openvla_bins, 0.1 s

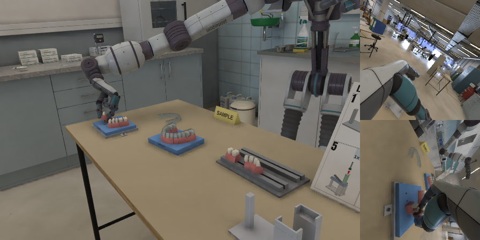R -333 -23 1267, -13 94 -33, 96 3 -29, 10, tips 21 37 153, 23 78 155, 9 56 78. L 322 -246 587, -88 36 32, 22 -30 93, 119, tips 21 13 152, 30 -130 154, 6 -130 154. Camera 449, -6 -94 -34

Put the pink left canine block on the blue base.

128 129 129 128 128 128 0 128 128 128 128 128 128 128 128 128 128 128 128 128 128 128 255 128 128 128 128 128 128 128 128 128
